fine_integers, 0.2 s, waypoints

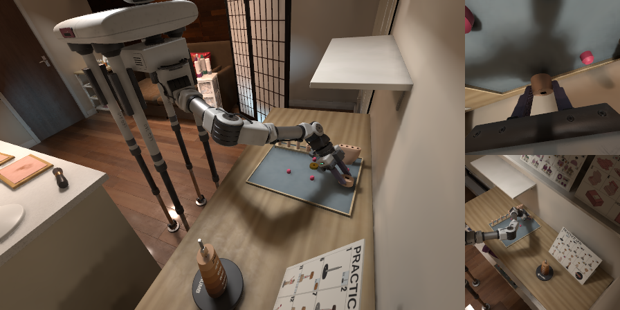R 897 192 47, 68 -5 -73, 8 100 1, 38. Base. Camera 1012 -512 680, -57 56 -60, 76 63 -14
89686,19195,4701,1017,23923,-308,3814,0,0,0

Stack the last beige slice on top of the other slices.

88901,16484,8693,1902,24144,-556,2814,-15,-8,-3
